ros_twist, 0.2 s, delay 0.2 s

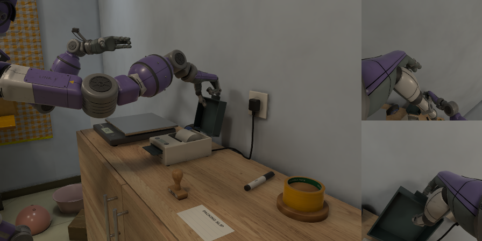R 796 -220 996, 36 -1 -93, 93 0 36, 29, tips 15 17 125, 15 77 125, 6 44 74, -10 40 66. L 566 151 1205, 12 -99 -8, -97 -11 -20, 96, tips 15 12 123, 21 -106 124, 4 -106 125, -13 -107 122. Camera 157 -1082 1200, 49 83 -26, 86 -51 -1

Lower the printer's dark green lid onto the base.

right_twist: {linear: {x: -0.157, y: 0.003, z: 0.034}, angular: {x: -0.03, y: 0.01, z: -0.01}}
right_gripper: {position: 0.029}
right_thumb: {thumb_x: 0.000, thumb_y: 0.000, thumb_z: 0.000}
right_index: {index_x: 0.000, index_y: 0.000, index_z: 0.000}
right_middle: {middle_x: 0.000, middle_y: 0.000, middle_z: 0.000}
right_ring: {ring_x: 0.000, ring_y: 0.000, ring_z: 0.000}
left_twist: {linear: {x: 0.000, y: 0.000, z: 0.000}, angular: {x: 0.00, y: 0.00, z: 0.00}}
left_gripper: {position: 0.096}
left_thumb: {thumb_x: 0.000, thumb_y: 0.000, thumb_z: 0.000}
left_index: {index_x: 0.000, index_y: 0.000, index_z: 0.000}
left_middle: {middle_x: 0.000, middle_y: 0.000, middle_z: 0.000}
left_ring: {ring_x: 0.000, ring_y: 0.000, ring_z: 0.000}
